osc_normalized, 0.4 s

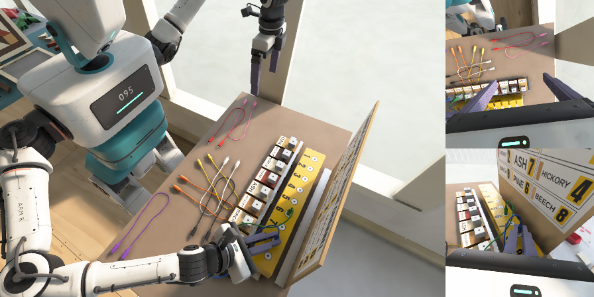R 654 -54 107, 49 70 -51, 82 -58 0, 12. L 406 345 293, 0 0 -100, 0 100 0, 128. Base. Camera 655 -271 788, -35 49 -80, 84 53 -4

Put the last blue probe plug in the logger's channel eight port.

[0.003, 0.000, -0.037, 0.000, 0.000, 0.000, 0.99, 0.000, 0.000, 0.000, 0.000, 0.000, 0.000, -1.00, 0.000, 0.000, 0.000]
